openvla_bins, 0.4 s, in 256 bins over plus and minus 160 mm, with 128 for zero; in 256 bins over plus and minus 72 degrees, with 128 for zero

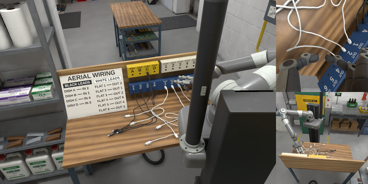R 345 5 1393, -34 48 81, -68 -72 14, 17, tips 0 -21 158, 30 122 160, 0 19 160, -30 123 158. Base. Camera 944, -4 -80 -59

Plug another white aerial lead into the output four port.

132 144 109 117 163 144 28 128 128 128 128 128 128 128 128 128 128 128 128 128 128 128
